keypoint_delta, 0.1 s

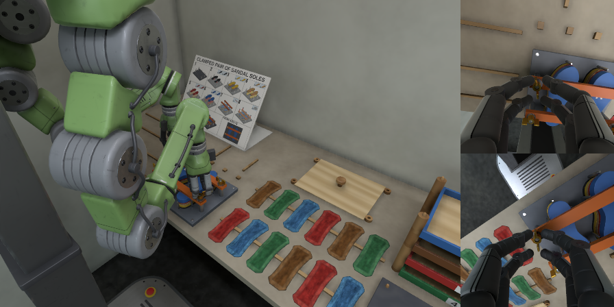R -99 611 658, 0 100 0, -32 0 95, 11, tips 18 -13 146, 18 14 146, -18 12 146, -18 -14 146. L -195 611 865, 0 100 0, 83 0 -56, 11, tips 19 15 147, 18 -12 146, -18 -15 147, -18 13 146. Base. Camera 709, -1 59 81, 100 1 0

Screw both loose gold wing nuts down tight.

R500491500510501512490501488t500501500i500500500m500500500r500500500 L500491500500500514499500484t500500500i500500500m500500500r500499500 B500500500
